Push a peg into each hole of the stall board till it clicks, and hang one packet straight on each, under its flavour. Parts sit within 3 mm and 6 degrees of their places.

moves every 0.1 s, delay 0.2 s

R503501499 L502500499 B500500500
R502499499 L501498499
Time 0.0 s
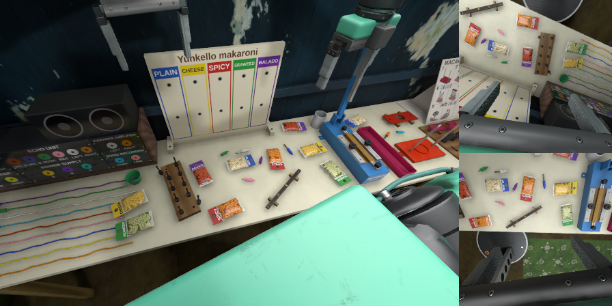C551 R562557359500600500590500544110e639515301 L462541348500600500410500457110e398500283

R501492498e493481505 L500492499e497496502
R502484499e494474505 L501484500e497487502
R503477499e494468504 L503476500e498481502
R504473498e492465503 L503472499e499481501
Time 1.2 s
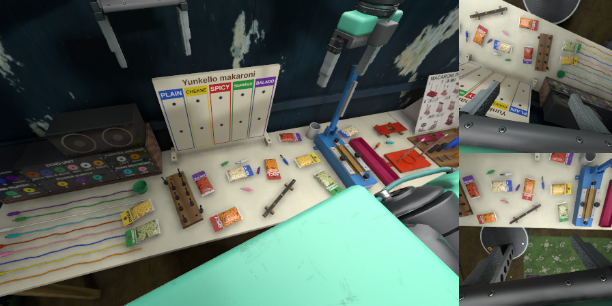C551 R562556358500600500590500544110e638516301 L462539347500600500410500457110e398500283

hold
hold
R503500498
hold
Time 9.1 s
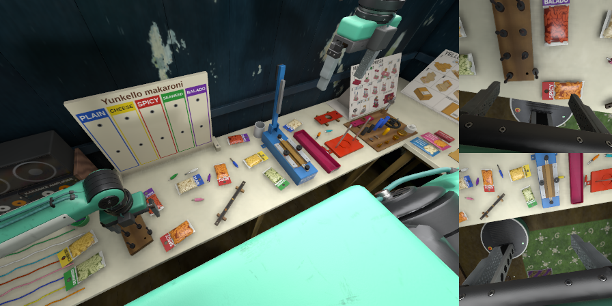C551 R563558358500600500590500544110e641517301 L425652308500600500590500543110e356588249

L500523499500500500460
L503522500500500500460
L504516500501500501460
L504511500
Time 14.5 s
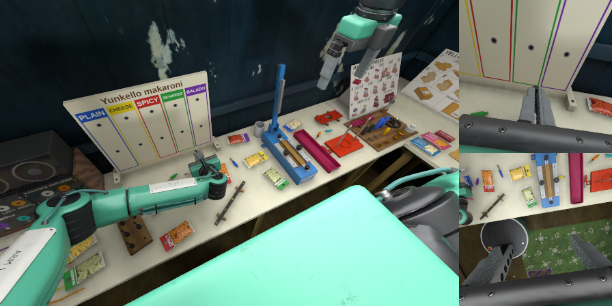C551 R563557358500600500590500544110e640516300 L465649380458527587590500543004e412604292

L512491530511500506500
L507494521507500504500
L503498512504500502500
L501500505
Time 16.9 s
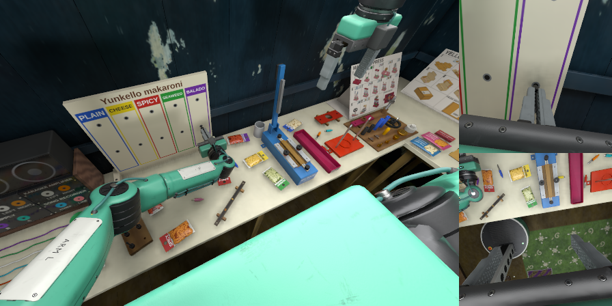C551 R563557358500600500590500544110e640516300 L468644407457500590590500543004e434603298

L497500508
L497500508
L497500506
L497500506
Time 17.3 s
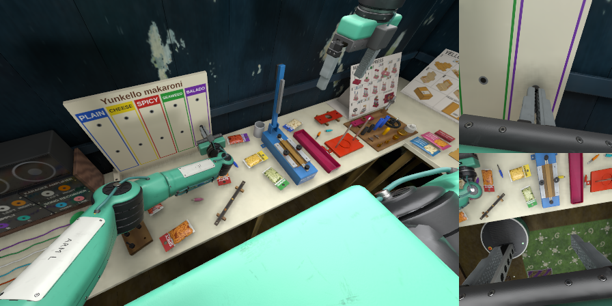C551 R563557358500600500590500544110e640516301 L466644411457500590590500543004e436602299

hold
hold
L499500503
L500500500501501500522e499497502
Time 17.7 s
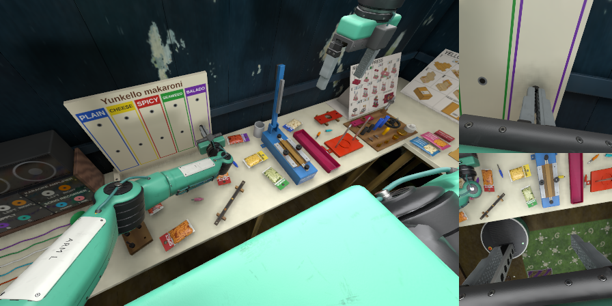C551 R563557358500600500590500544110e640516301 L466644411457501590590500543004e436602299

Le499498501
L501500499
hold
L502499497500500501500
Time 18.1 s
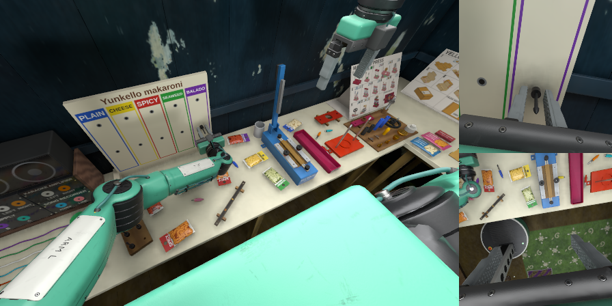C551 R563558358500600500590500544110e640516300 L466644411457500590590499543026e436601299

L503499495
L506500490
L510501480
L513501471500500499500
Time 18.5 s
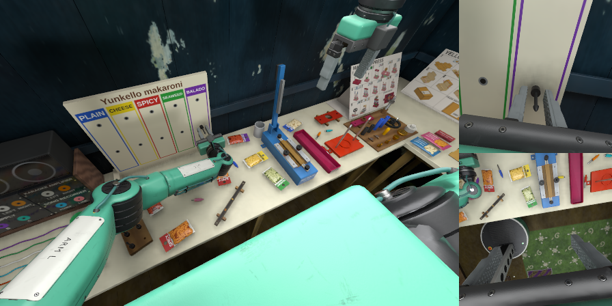C551 R563558358500600500590500544110e640517300 L466644410457500590590500543026e435602299

L511500463499500497500
L506500461497499495500e474503494
L493502464495499491500
L482502469494499488500
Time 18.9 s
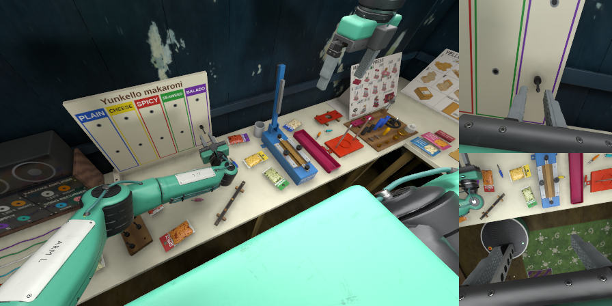C551 R563558358500600500590500544110e640517300 L471644397457502590590498543026e429604297

L472502473493498485500
L468502476492497483500
L466502477492497483500
L467502477492496483500e455498479
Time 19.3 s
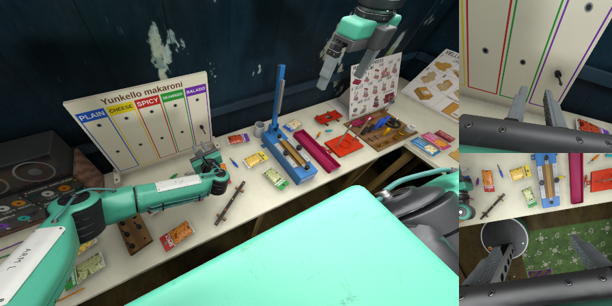C551 R563558358500600500590500544110e640517300 L464645385458516589589488544026e414604293

L467502478491496483500
L467502479491495483500
L467502479491494484500
L468503479491493484500
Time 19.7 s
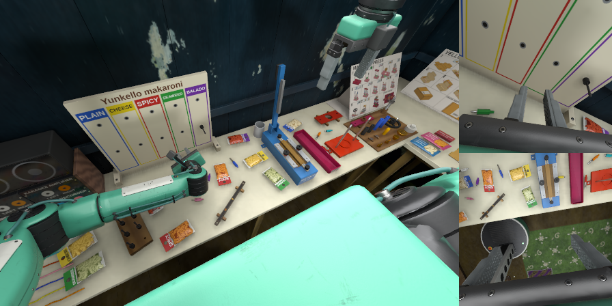C551 R563558358500600500590500544110e640517300 L450645376460538584581472551026e396604284

L468503480491493484500
L468504480491493484500
L468504480491492485500e471494474
L469504480491491486500
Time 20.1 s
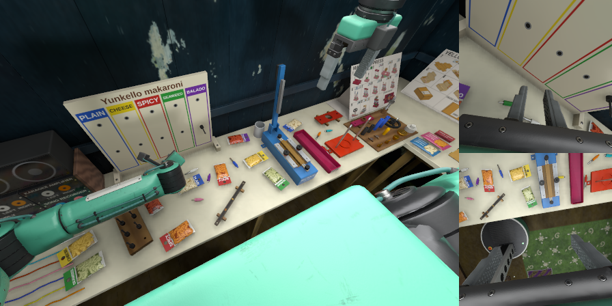C551 R563558358500600500590500544110e640517300 L434646366465559573565460564026e382604274

L469504480491491486500
L469505480490491486500
L469506480489490487500
L470507479489489487500
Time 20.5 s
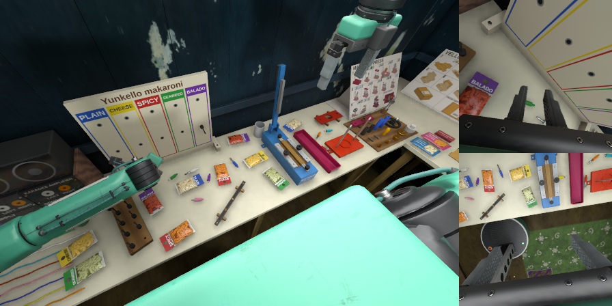C551 R563558358500600500590500544110e640517300 L420648358472575560547457577026e371602263

L470508479489489488500
L470508480489489488500
L470509480489489489500
L470510479489488489500
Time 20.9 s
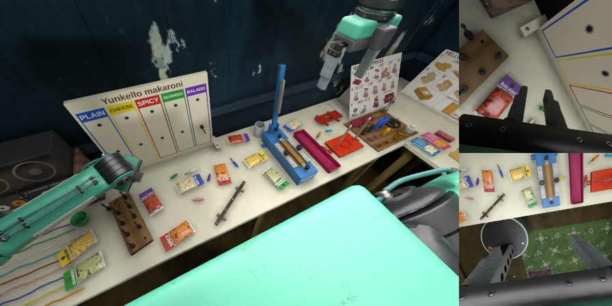C551 R563558358500600500590500544110e641517301 L407651350479588543527463589026e364600254

L471512478488488490500
L471512479487488491500
L472513479487488491500
L473514479488488492500
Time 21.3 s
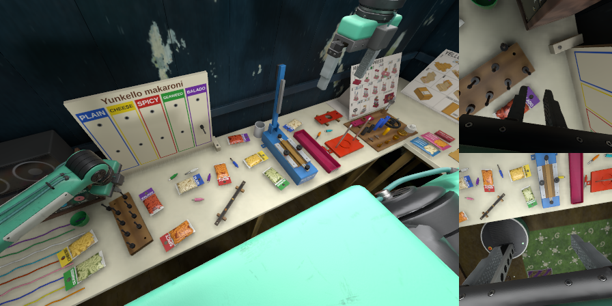C551 R563558358500600500590500544110e641517301 L394655341488596525506476597026e359598246

L475514480489489493500
L479512482490491494500e498498497
L485509487492494496500
L492505492495496498500
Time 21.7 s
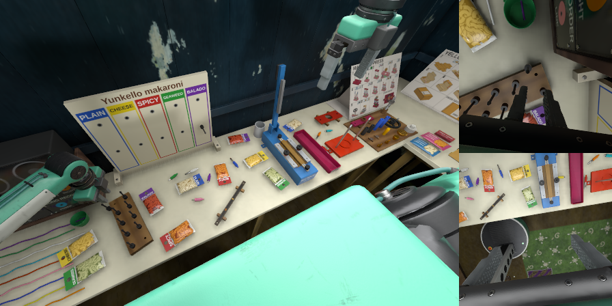C551 R563558358500600500590500544110e641517301 L382661333497600507487493599026e357597241

L498502496
L500501498499499500500
hold
hold
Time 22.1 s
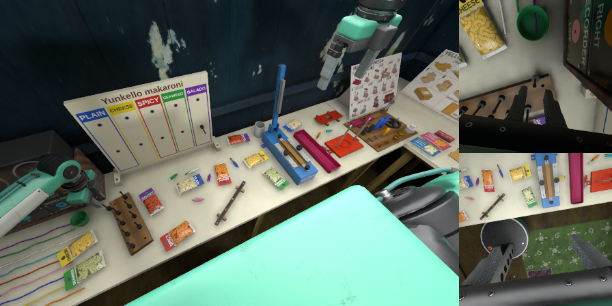C551 R563558358500600500590500544110e641517301 L378663330500600500482500598026e356596240

hold
hold
L502499500
hold
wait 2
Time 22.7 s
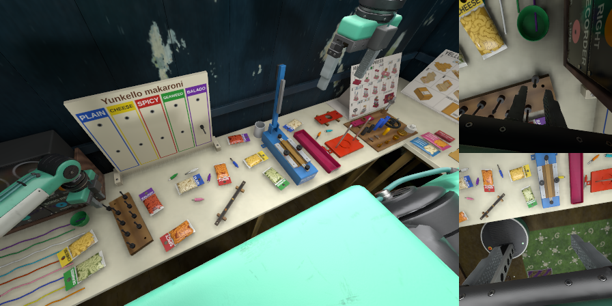C551 R563558358500600500590500544110e641517301 L378663330500600500482500598026e356597240

L501501499500500499500
L500502498501500497500
L499508498501500495500
L499514498501500495486
L501520499
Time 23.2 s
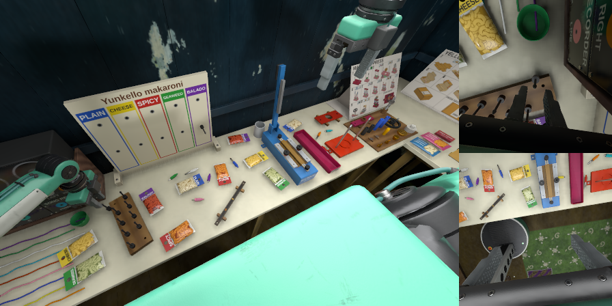C551 R563558358500600500590500544110e641517300 L378663330503600501482500598026e356597239

L502523500
L503522499
L503517499
L502511499
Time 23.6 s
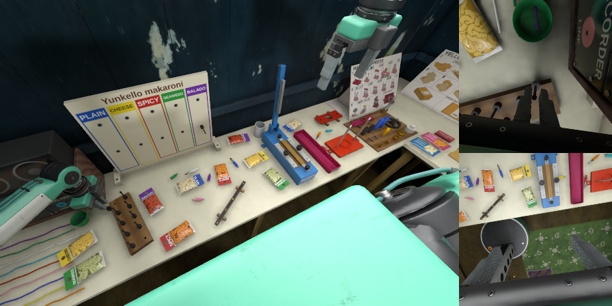C551 R563558358500600500590500544110e641517301 L378672330507600501482500598012e357600239

L502506499
L501503499
hold
hold
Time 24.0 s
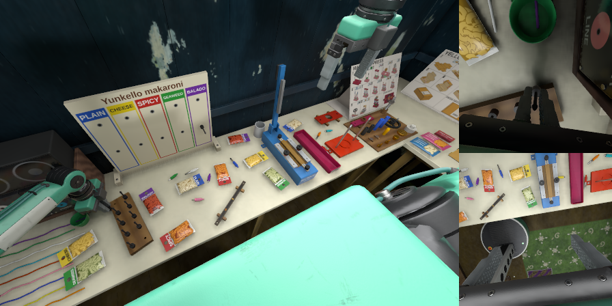C551 R563558358500600500590500544110e641517301 L378676330507600501482500598012e359602239

L502499500500500500488
hold
hold
hold
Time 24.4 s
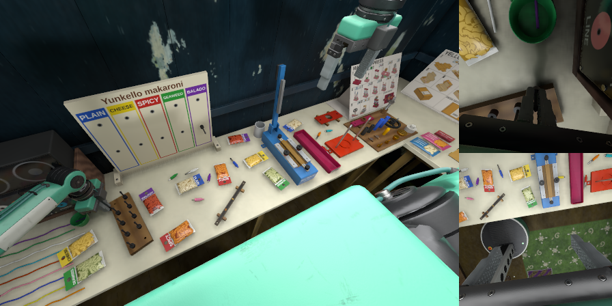C551 R563558358500600500590500544110e641517301 L378676330507600501482500598007e359602239

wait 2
L501496499
L501490499
L502480500501500500500
L503472501501501500500
L506467503503503502500
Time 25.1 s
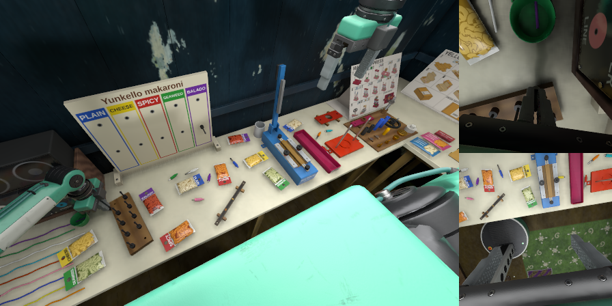C551 R563558358500600500590500544110e641517301 L378675330507600501482500598005e358601239

L511466506505505503500
L516469509508507505500
L520473512511509506500
L523478514513510508500
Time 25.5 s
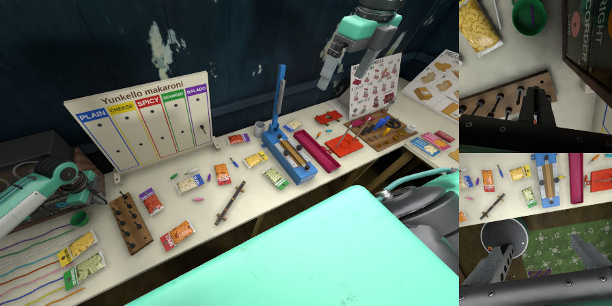C551 R563558358500600500590500544110e641517301 L380662331505600505486495599005e356597238

L524481514513511509500
L524484514513512509500e501498507
L524486514512512509500
L524488514512511510500
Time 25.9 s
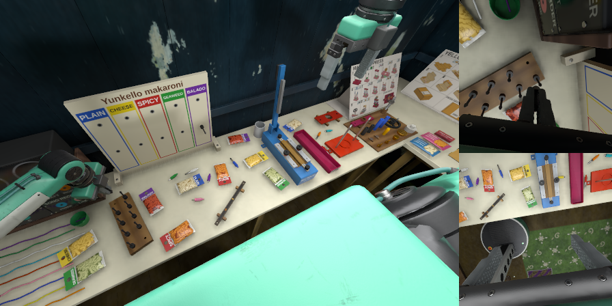C551 R563558358500600500590500544110e641517301 L387653336497598520499480598005e355596239

L524490514512511511500
L524491514512511512500
L524492514511510512500
L524494514511510512500
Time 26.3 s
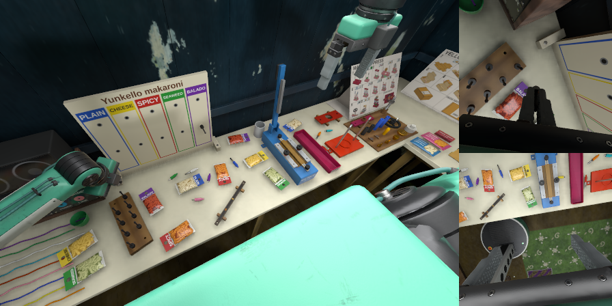C551 R563557358500600500590500544110e641517301 L398646343487591540522463590005e356596242

L524496514510510513500
L525498514510510514500
L524498515510509514500
L524499515510508515500
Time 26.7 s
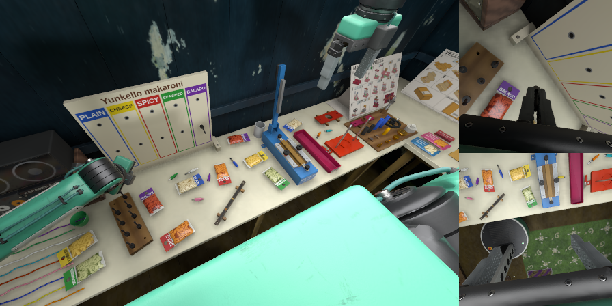C551 R563557358500600500590500544110e640517301 L407643349479580556542455579005e360598248

L525499515509508515500
L525500515509508515500
L525501516509507516500
L525502517509506516500
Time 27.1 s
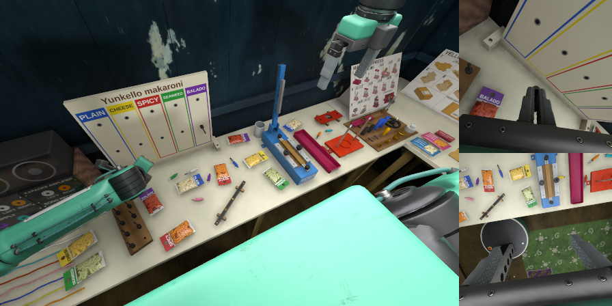C551 R563557358500600500590500544110e640517301 L417643356471566570561456566005e366602255

L526502517509506516500
L526502518509505517500
L526502519509504517500
L527502521508504517500
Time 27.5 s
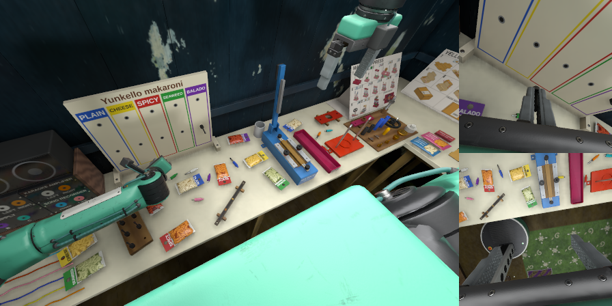C551 R563557358500600500590500544110e640517300 L427643363465549580576464554005e374606264

L527502522508504517500e527501524
L528501523509503517500e530500525
L528500525509502517500
L527499527509501516500
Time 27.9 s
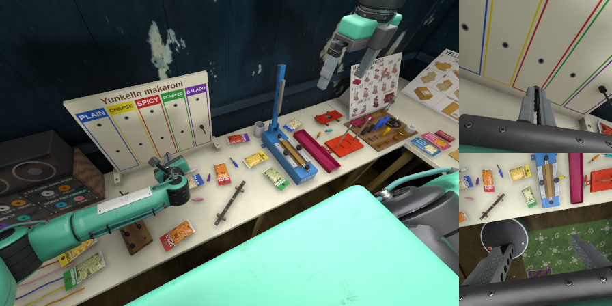C551 R563558358500600500590500544110e640517300 L438644372461529587586479546005e386608274

L525498528508500515500
L519499526506500512500
L513499523505500509500
L505499517503500505500
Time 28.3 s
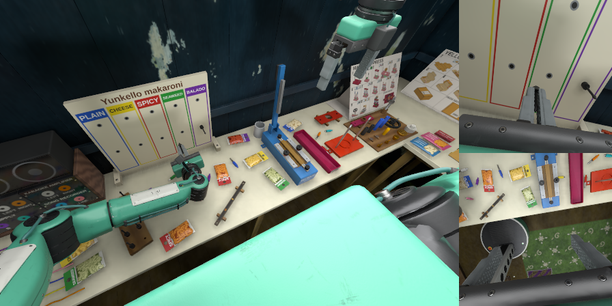C551 R563558358500600500590500544110e640517300 L448644383457508590590494543005e401609284

L501500510
L500500504
hold
hold
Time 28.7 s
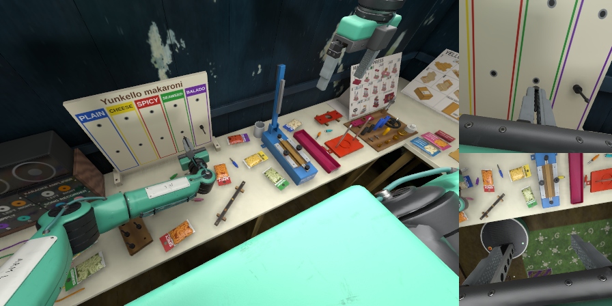C551 R563558358500600500590500544110e640517300 L451644391457500590590500543005e409609288

L501500500500500501500
hold
hold
L500501502
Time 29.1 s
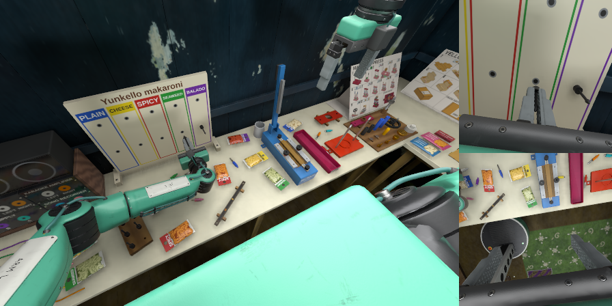C551 R563558358500600500590500544110e640517300 L451644392457500590590500543005e409609288

L498500505
L497500509
L496500511
L496500511
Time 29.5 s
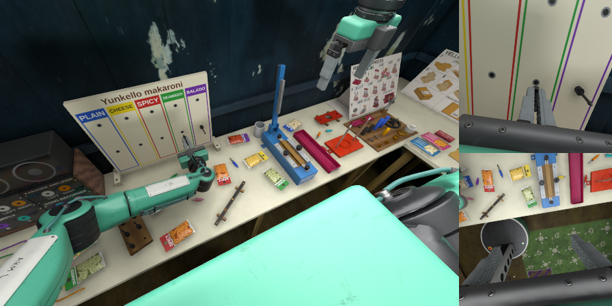C551 R563558358500600500590500544110e640517300 L450644393457500590590500543005e409609288

L497500509
L498500508
L497500508
L496500509
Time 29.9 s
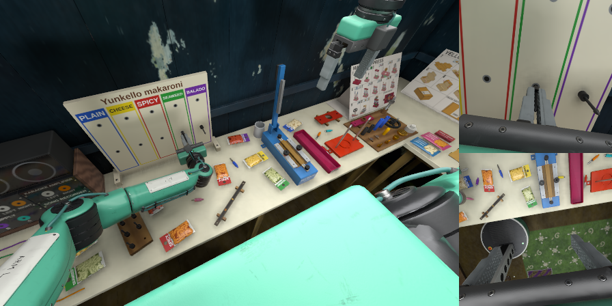C551 R563558358500600500590500544110e640517300 L448644398457500590590500543005e411608289

L496500509
L497500508
L497500508
hold
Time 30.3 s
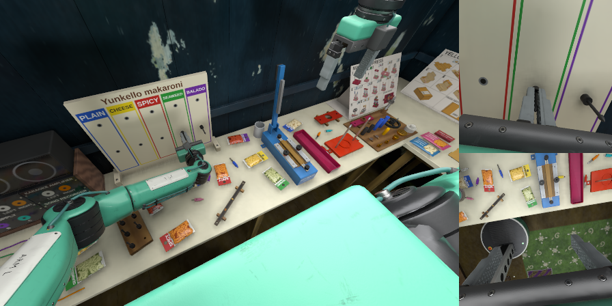C551 R563558358500600500590500544110e640517301 L446644401457500590590500543005e412607291

hold
hold
L499499503
L500499500500500500521e498497502
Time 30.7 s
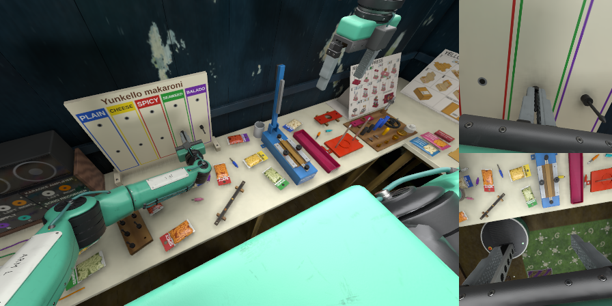C551 R563558358500600500590500544110e640517301 L446644402457500590590500543005e412607291

hold
hold
hold
L503500497
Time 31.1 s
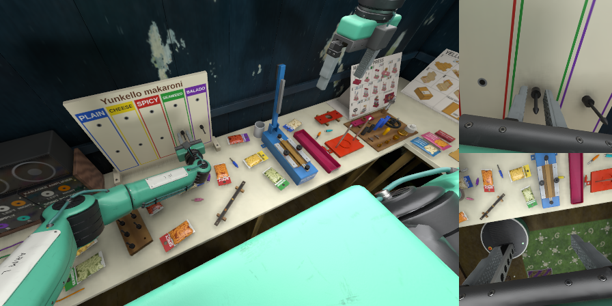C551 R563558358500600500590500544110e640516300 L446644401457500590590500543026e412606291

L504500494
L506501490
L510500481
L513500471
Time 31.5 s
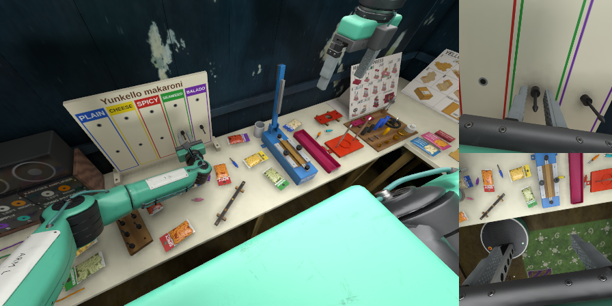C551 R563558358500600500590500544110e640517300 L447644400457500590590500543026e411606291

L514501462498500499500
L512503456495500498500
L504504455491500496500e474503485
L496505456488500494500e469499483
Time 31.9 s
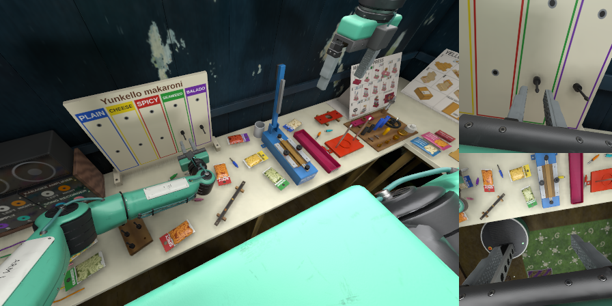C551 R563558358500600500590500544110e640517300 L452644387457502590590500543026e407609287

L490506458485500493500
L486506459483500493500
L484506460483500492500
L483505461483499492500
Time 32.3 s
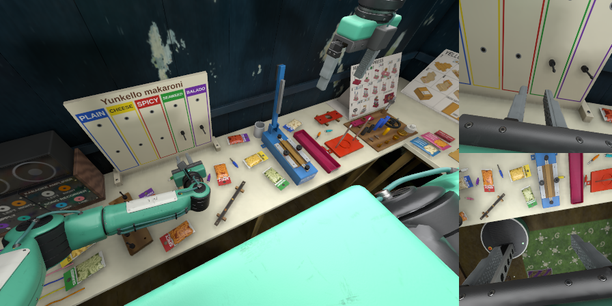C551 R563558358500600500590500544110e640517300 L450646369459523588591500542026e396610281

L483506462482499492500
L483505462482500492500
L482505462482500492500
L481505462482500492500
